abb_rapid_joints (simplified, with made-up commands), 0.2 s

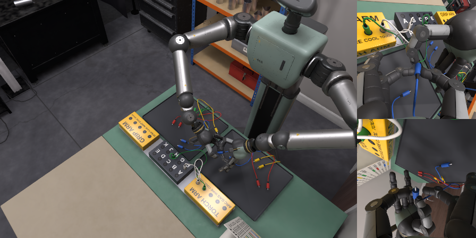R joints 91 25 -114 87 -19 30 -55, 559 88 130, -11 79 -60, -79 -43 -43, 23, tips 0 -21 129, 23 100 131, 0 19 130, -23 102 130. L joints 102 54 -122 119 -21 -7 -148, 555 93 139, 39 -60 -70, -51 -77 38, 8, tips 0 16 128, 23 -77 145, 0 -10 130, -23 -85 142. Torso joints 804. Base. Camera 1116 421 1271, -39 -44 -81, -73 68 -1
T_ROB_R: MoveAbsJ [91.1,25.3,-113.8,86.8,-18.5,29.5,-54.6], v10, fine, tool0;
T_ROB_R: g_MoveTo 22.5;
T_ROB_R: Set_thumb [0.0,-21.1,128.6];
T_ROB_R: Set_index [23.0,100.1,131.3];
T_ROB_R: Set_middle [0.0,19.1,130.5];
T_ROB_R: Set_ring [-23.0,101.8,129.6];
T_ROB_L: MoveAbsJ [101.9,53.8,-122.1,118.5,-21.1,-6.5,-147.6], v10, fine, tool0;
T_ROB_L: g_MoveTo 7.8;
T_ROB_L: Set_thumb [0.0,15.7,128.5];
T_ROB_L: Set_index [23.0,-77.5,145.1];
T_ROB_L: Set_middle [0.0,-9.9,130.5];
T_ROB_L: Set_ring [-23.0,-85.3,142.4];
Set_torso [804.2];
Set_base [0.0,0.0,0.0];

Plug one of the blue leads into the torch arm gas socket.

T_ROB_R: MoveAbsJ [91.4,25.9,-113.8,86.9,-18.7,29.9,-54.8], v30, fine, tool0;
T_ROB_R: g_MoveTo 22.7;
T_ROB_R: Set_thumb [0.0,-21.3,128.8];
T_ROB_R: Set_index [23.0,102.3,129.6];
T_ROB_R: Set_middle [0.0,19.8,130.6];
T_ROB_R: Set_ring [-23.0,101.9,129.7];
T_ROB_L: g_MoveTo 0.0;
T_ROB_L: Set_thumb [0.0,-1.1,117.2];
T_ROB_L: Set_index [23.0,-78.2,144.7];
T_ROB_L: Set_middle [0.0,18.1,107.5];
T_ROB_L: Set_ring [-23.0,-88.8,140.1];
Set_base [-0.1,0.1,0.0];
